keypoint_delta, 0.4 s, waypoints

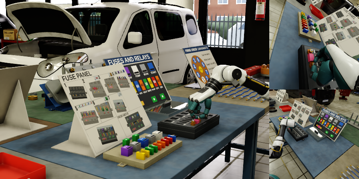R 258 401 1438, -13 99 -8, -88 -15 -46, 2, tips 17 35 105, 18 59 108, 7 44 69, -10 41 62, -21 40 56. Base. Camera 457, 0 19 98, 100 -1 0

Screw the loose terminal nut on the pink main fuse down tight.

R504501492494499509498500528t503509496i503489494m500501499r500501498l500500499 B500500500
